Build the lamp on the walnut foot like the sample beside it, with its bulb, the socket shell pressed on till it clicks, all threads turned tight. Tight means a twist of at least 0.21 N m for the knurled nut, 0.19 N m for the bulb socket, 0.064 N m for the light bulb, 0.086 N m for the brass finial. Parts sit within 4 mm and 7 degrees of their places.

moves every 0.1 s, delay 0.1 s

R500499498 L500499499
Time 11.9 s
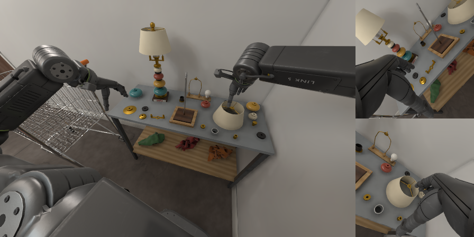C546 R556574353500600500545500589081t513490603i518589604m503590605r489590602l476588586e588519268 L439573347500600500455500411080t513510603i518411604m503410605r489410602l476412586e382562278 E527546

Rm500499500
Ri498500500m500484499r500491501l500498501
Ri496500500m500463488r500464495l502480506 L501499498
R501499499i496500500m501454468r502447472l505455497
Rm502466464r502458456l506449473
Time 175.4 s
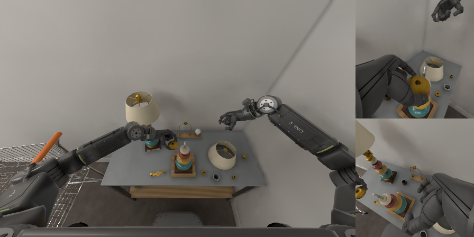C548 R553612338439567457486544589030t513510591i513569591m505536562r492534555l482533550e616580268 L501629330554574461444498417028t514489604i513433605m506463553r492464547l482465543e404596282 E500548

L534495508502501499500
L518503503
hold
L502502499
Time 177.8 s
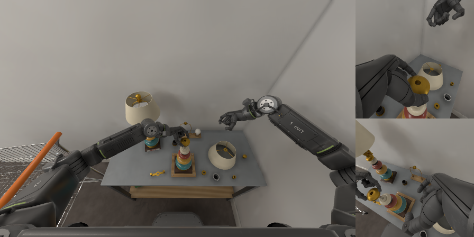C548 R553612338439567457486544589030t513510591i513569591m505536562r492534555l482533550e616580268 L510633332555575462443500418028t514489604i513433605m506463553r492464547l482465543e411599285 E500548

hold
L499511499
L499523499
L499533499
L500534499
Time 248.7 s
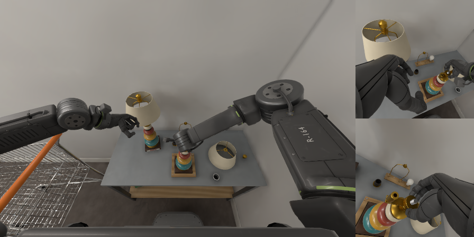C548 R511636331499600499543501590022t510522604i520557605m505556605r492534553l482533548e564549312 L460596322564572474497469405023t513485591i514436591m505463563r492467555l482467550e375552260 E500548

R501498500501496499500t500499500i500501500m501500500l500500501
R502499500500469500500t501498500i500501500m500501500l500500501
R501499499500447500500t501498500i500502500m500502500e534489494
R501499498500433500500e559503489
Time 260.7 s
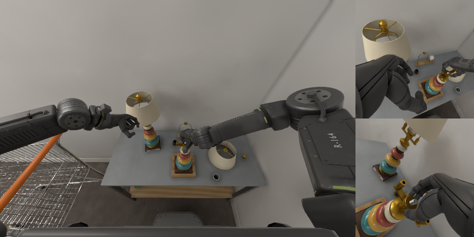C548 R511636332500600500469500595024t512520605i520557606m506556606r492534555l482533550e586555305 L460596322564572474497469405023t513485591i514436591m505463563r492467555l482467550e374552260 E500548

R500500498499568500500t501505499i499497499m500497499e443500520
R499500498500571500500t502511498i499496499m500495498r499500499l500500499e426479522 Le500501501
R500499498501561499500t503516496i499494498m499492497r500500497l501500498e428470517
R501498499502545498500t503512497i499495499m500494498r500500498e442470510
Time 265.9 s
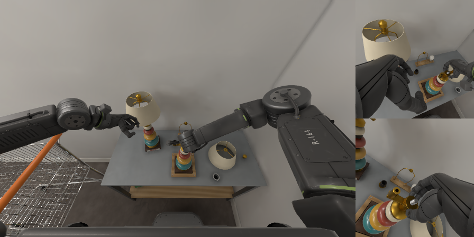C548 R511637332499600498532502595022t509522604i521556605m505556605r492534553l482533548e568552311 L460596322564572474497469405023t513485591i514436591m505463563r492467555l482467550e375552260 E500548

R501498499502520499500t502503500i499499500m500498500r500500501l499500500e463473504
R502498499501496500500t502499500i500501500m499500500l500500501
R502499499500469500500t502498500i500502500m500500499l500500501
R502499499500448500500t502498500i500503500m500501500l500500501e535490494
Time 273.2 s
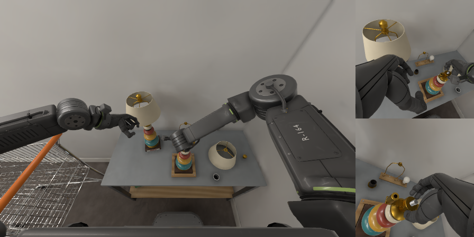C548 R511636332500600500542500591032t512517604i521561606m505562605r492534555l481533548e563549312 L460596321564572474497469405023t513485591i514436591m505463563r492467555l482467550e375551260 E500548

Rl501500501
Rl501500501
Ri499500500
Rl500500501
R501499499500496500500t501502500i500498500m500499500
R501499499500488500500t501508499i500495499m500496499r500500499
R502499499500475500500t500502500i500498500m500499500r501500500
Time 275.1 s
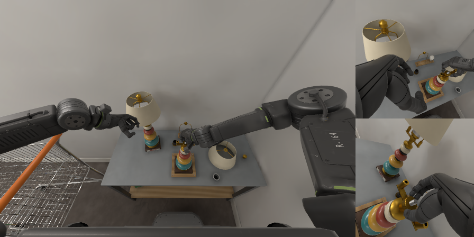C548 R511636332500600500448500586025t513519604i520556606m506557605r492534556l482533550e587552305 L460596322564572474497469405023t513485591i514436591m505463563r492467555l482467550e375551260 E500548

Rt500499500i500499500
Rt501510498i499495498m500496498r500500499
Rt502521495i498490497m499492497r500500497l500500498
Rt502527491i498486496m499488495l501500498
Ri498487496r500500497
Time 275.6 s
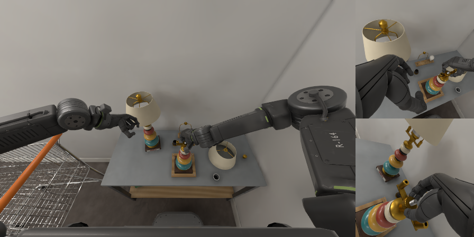C548 R511636332500600500448500586022t513521604i520555605m505555605r492534554l482533548e587552305 L460596321564572474497469405023t513485591i514436591m505463563r492467555l482467550e375551260 E500548

R501499499500504500500t503526491i498485495m500487495l501500498
R501499499500512500500r500500498e502514499
R501499499500523500500r500500498l500500498
R501499499500534500500
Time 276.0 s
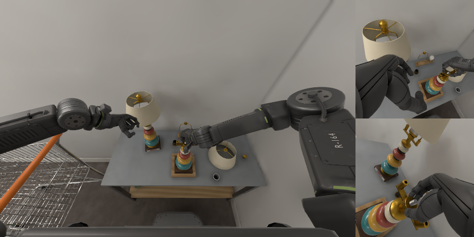C548 R511636332500600500461500592021t510521604i520554605m506555605r492534551l482533546e587555305 L460596322564572474497469405023t513485591i514436591m505463563r492467555l482467550e375551260 E500548

R502499498500541500500i498486495m499487494r500500498l500500498e476515509
R502500498500545500500e464502514
R502499499501543500500t510526491m499486494r500500498l500501498e458492515
R502499499501538500500e457482515
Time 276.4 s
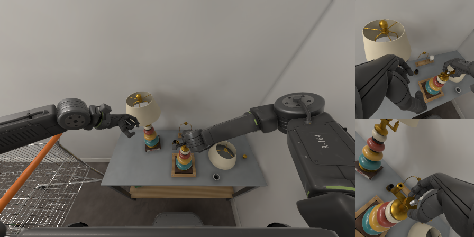C548 R511636332499600500506501600020t505522603i522553605m506556605r492534549l482534544e579557308 L460596321564572474497469405023t513485591i514436591m505463563r492467555l482467550e375552260 E500548

R502499498501529500500t515526491r500501499
Re477489506
Rt516526490i496489496m498485493l500501499
Rt517526490i496488496r499501499
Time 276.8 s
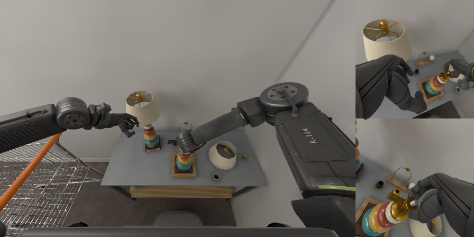C548 R511636332499600500525500597020t505522604i521553605m507556605r492534548l482534543e571553310 L460596321564572474497469405023t513485591i514436591m505463563r492467555l482467550e375551260 E500548

hold
hold
R502499499
Rt515526490i497486495r500501499
hold
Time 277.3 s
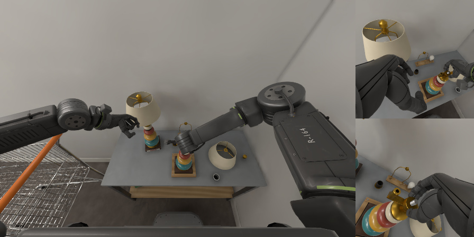C548 R511636332499600500525500597021t509522604i521554605m506556605r491535547l482535542e570553311 L460596321564572474497469405023t513485591i514436591m505463563r492467555l482467550e375551260 E500548

Rt508514497i498493498m499492497
Rt499500500i499500500m500499500r500499501e497497501
Rt499499500i500501500m500501500
Rt500499500i500502500m500502500
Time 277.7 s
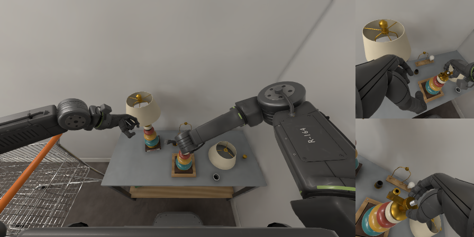C548 R511637332500600500525500597025t508519604i521556606m506558606r491535547l482535542e570552311 L460596321564572474497469405023t513485591i514436591m505463563r492467555l482467550e375552260 E500548

Rt500499500i500502500m500502500
Rt500498500i500502500m500503500
Rt502496500i499506500m500504500r500500502l500498502
Rt503498500m499502500r500499505l500498504
Rt503499500i499503500l500499503
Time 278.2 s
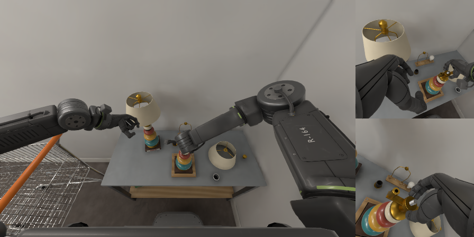C548 R511637332500600500526500597032t509517604i521560606m506561606r492535549l482534544e569552311 L460596322564572474497469405023t513485591i514436591m505463563r492467555l482467550e375552260 E500548

Rl501500505
Rt502500500r500500502
hold
Rr500500502
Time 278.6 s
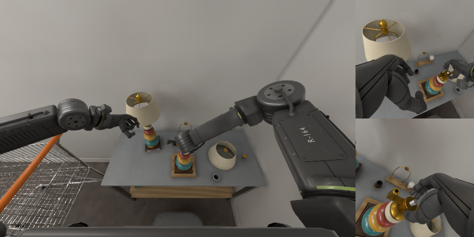C548 R511637332499600500525500597033t513517604i520562606m505562606r492534554l482533549e569552311 L460596322564572474497469405023t513485591i514436591m505463563r492467555l482467550e375552260 E500548

Rr500500502
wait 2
R501499499500492500500t500502500i500497499m500498499e497489500
R501499499500483500500t500508499i499494499m500495499r500500499
R501499499500471500500t500502500i500498500m500498500r500500501
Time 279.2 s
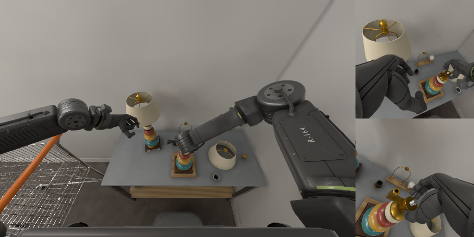C548 R511636332499600500522500598030t513518604i520560605m505560605r492534555l482533549e569550311 L460596321564572474497469405023t513485591i514436591m505463563r492467555l482467550e375552260 E500548

R501499498500462500500i500501500m500501500r500500501e526490493
R502499499500457500500t500499500e539501489
R502500498500455500500e545510486
R502500499500459500500e542518485
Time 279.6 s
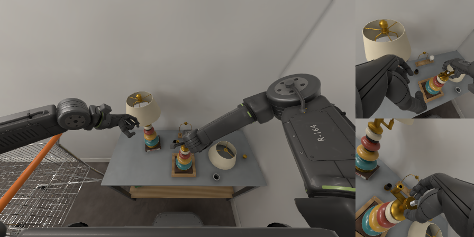C548 R511636332500600500483500599029t513518604i520560605m505560605r492534556l482533549e579548308 L460596322564572474497469405023t513485591i514436591m505463563r492467555l482467550e375551260 E500548

R502500499501466500500e535516487
R502499499501478501500
R501499499501488501500
R501499499
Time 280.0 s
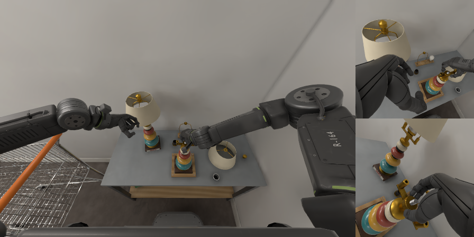C548 R511636332500600500450500586029t513518604i520560605m505560605r492534556l482533549e587552305 L460596322564572474497469405023t513485591i514436591m505463563r492467555l482467550e374551260 E500548

Rt500502500i500498500m500498500
Rt500505500i500496500m500496500
Rm500496500
Rt500499500i500496500m500495500
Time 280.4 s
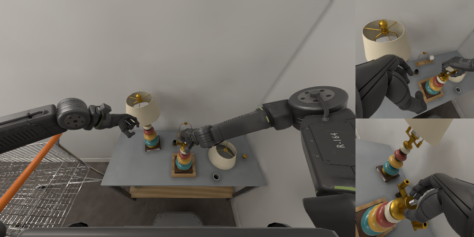C548 R511636332500600500448500586025t513520605i520558605m505558605r492534556l482533549e588552304 L460596322564572474497469405023t513485591i514436591m505463563r492467555l482467550e375551260 E500548

Rt500505499i500498500m500498500r500500499
Rt501516496i499494498m500494497r500500498l500500499
Rt502526492i498489497m499490496r500500497l500500498
Rt503527490i498488496m499489495
R500499499500501500500t503523492i498489497m499490496r500500498l500500498
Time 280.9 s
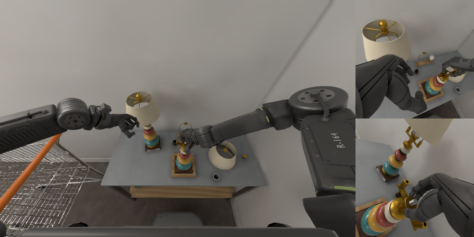C548 R511636332500600500448500586022t512522604i520557605m505556605r492534554l482533548e588552304 L460596322564572474497469405023t513485591i514436591m505463563r492467555l482467550e375551260 E500548

R500499499500508500500t502518494i499490497m500492497r500500498l501500498
R500499500500517500500t502519494m500491497r500500498
R500500499500529500500t503522492i498489496m500490496r500500498l500500498
R501499499500538500500t504519495i498491498m500492497r500500498
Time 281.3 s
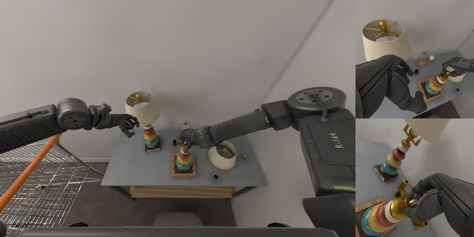C548 R511636332500600500457500590022t511522604i520556605m505556605r492534551l483533546e586554305 L460596322564572474497469405023t513485591i514436591m505463563r492467555l482467550e375551260 E500548

R501500499500544500500t505522493i498490497m500491496r500500498l500500498e474515510
R501500499500545500500t507524492i498489497m500489496r500501498l500501498e463500514
R501499499500541500500t509526491i498488497m499487495e460491514
R502499499500534499500t512526491r500501499e460483513
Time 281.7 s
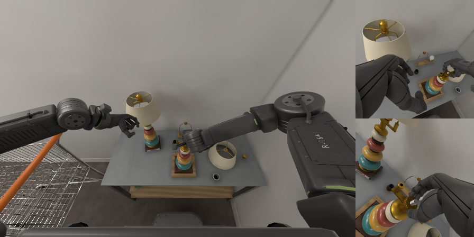C548 R511636332499600500501500600020t505523603i520555605m505557605r492534549l482534543e577556309 L460596322564572474497469405023t513485591i514436591m505463563r492467555l482467550e375551260 E500548

R501499499500522499500t514525491i498488496r500501499l500501499
R501499499t516525491
R500499499500505500500
Rt517525490i496487495r499501499
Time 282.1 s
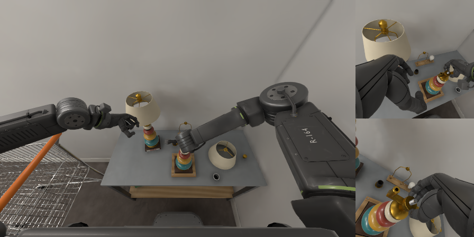C548 R511636332500600500524500597018t505524603i522555605m504555604r492535548l482535543e570553311 L460595322564572474497469405023t513485591i514436591m505463563r492467555l482467550e375551260 E500548

hold
Rt518525490
hold
Rt520525490
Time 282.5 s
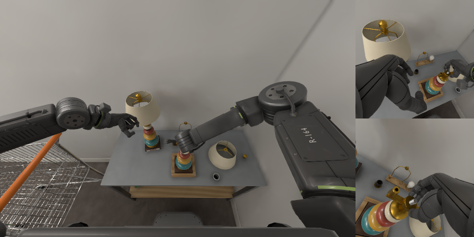C548 R511636332500600500525500597018t505524603i521555605m504555604r491536547l482535542e570553311 L460595322564572474497469405023t513485591i514436591m505463563r492467555l482467550e374551260 E500548

Rt514520494i497489497m500492497
Rt505507499i499496499m500497499e496495501
Rt499500500i500501500m500501500
Rt500499500i500501500m500501500e495493501
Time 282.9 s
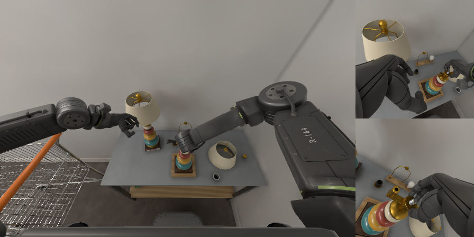C548 R511636332500600500526500597020t504523604i521556605m504555605r491536547l482535542e570552311 L460596322564572474497469405023t513485591i514436591m505463563r492467555l482467550e374551260 E500548

R500499499t501499500i500502500m500502500
Rt502498500i500502500m500502500
Rt503494500i500505500m500506500r500499501l500500501
Rt507494500i499504500m501505500r501498503l501498502
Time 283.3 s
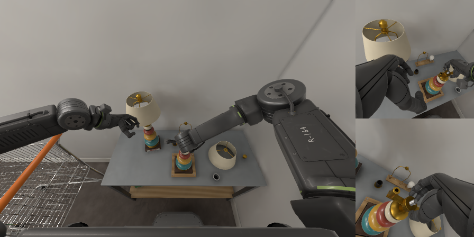C548 R511636332500600500526500597025t504520604i521558605m504558605r491536547l482535542e569551311 L460596322564572474497469405023t513485591i514436591m505463563r492467555l482467550e375551260 E500548

Rt507496501i499502500r500499505l500499503
Rt505499501m501500500l500498505
Rr500500502l500499504
Rt501501500r500500502l500500503
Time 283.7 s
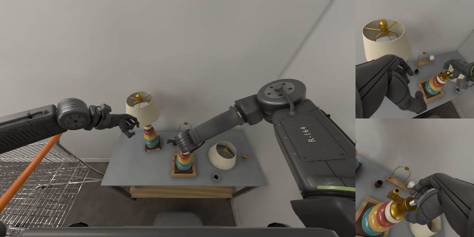C548 R511636332500600500526500597033t511516604i520562605m505562605r491534552l482533547e569551311 L460596322564572474497469405023t513485591i514436591m505463563r492467555l482467550e375551260 E500548

Rt501501500l501500501
Rr500500502l501500501
Rr500500502
Rl500500501
hold
R501499499500499500500t500502500i500499500m500499500
R501499499500492500500t501506499i499497500m500498500e498490500
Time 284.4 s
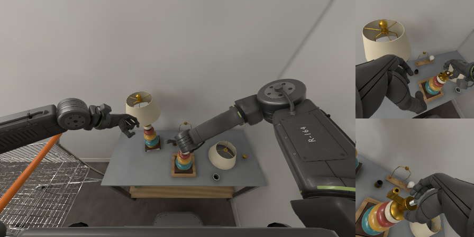C548 R511636332500600500525500597031t512517604i520561605m505561605r492534555l482533550e569551311 L460596322564572474497469405023t513485591i514436591m505463563r492467555l482467550e375551260 E500548

R501499499501483500500t500501500i500499500m500499500
R501500499501472500500
R501500498500463500500e526493493
R502500498500456500500e538502489
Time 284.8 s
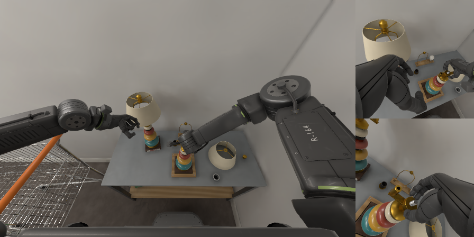C548 R511637332500600500501500600029t513518604i520560605m505560605r492534555l482533550e572548310 L460597322564572474497469405023t513485591i514436591m505463563r492467555l482467550e375552260 E500548

R502499498500455500500e544511486
R502499499500459501500e542515485
R502499499500466501500e536517486
R501499499501478501500
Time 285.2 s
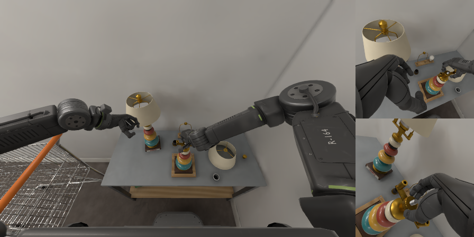C548 R511637332500600499457501591029t513518604i520560605m505560605r492534555l482533550e584551306 L460596321564572474497469405023t513485591i514436591m505463563r492467555l482467550e374552260 E500548

R501499499
hold
Rt500502500i500497500m500498500
Rt500505500i500495500m500496500
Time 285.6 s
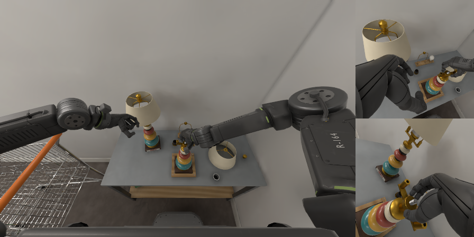C548 R511636332500600500448500586027t513519604i520559605m505559605r492534555l482533550e588552304 L460596322564572474497469405023t513485591i514436591m505463563r492467555l482467550e375551260 E500548

Ri500495500
R501499499500500500500t500499500m500496500
Rt501511497i499495498m500496498
Rt502524492i498489496m500491496r500500498l500500498
R501500499500501500500t504533487i497485495m499487494l501500498
R501499499500508500500t504531487r500500498
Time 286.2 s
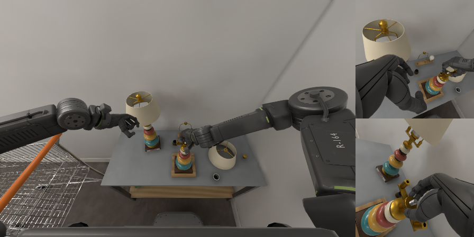C548 R511636332500600500448500586022t512522604i520556605m505556604r492534554l482533549e588552304 L460596321564572474497469405023t513485591i514436591m505463563r492467555l482467550e375551260 E500548

R501499499500517500500t504531487i498484495m500486494r500500498l501501498
R501499500500528500500r500500498
R501499500500538500500r500500498l500500498
R501499500500544500500e473511511
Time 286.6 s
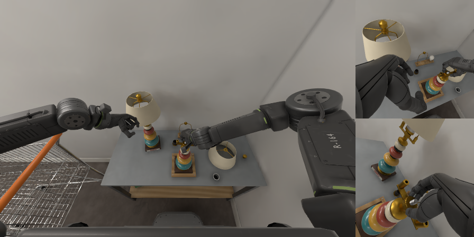C548 R511636332500600500465500594021t509522604i521555605m506556604r492534551l482534546e585556306 L460596322564572474497469405023t513485591i514436591m505463563r492467555l482467550e375551260 E500548

R501500499500546500500t510531487r500500498l500500498e463501514
R502500499500541500500e459490514
R502499499500534500500t515531487m497484494r500501498l500501498e460482513
R503499499500522499500
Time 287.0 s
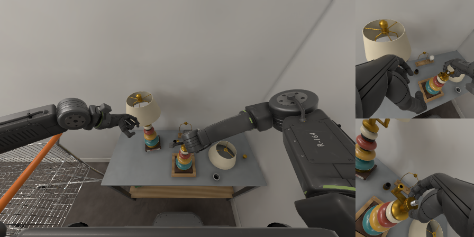C548 R511637332499600500511500599018t502524603i521552605m507557605r492534549l482534544e574555310 L460596322564572474497469405023t513485591i514436591m505463563r492467555l482467550e375551260 E500548

Rt520531487i497489496m498483493r500501498
hold
R503499499500502500500t521531486i496488495r500501499l500501499
hold
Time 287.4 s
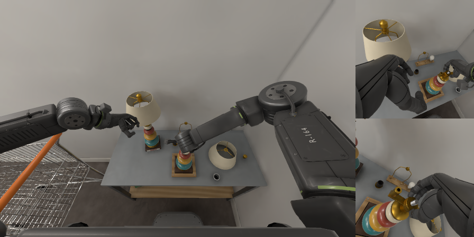C548 R511636332500600500525500597018t504524603i522553605m506557605r492535547l482535543e570552311 L460596321564572474497469405023t513485591i514436591m505463563r492467555l482467550e375551260 E500548

Rt521531486i495486495
hold
hold
Rt518532485i496483493m499486494
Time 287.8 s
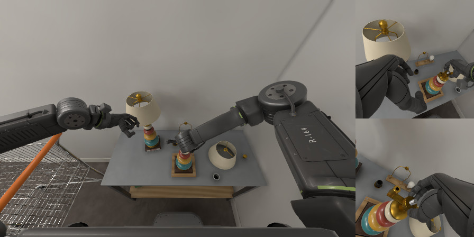C548 R511636332500600500525500597020t508523604i521555605m506555604r492536547l482535543e570552311 L460596322564572474497469405023t513485591i514436591m505463563r492467555l482467550e375551260 E500548

Rt514525490i497487495m499490495
Rt505509498i499495499m500497499e497498501
R499499499t500499500i501500500m500501500e494494501
Rt500499500i501501500m500501500e495495501
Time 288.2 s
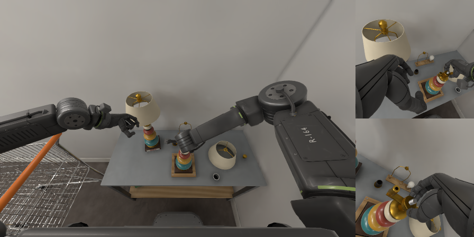C548 R511636332500600500525500597021t508522604i520556606m506555605r492536547l482535543e569552311 L460596322564572474497469405023t513485591i514436591m505463563r492467555l482467550e375551260 E500548

Rt501499500i500502500m500502500
Rt501499500i500502500m500502500
Rt502494500i500505500m500506500r500499501l500499501
Rt504495500i500504500m500507500r500498503
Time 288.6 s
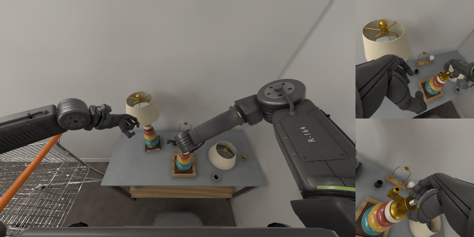C548 R511636332500600500525500597026t507519604i521559606m506558605r492536547l482535543e569551311 L460596322564572474497469405023t513485591i514436591m505463563r492467555l482467550e375551260 E500548

Rt504497500i499502500m500504500r500499505l500498504
Rt503500501m500499501r500499504l500499503
Rl501499505
Rt501501500r500500502
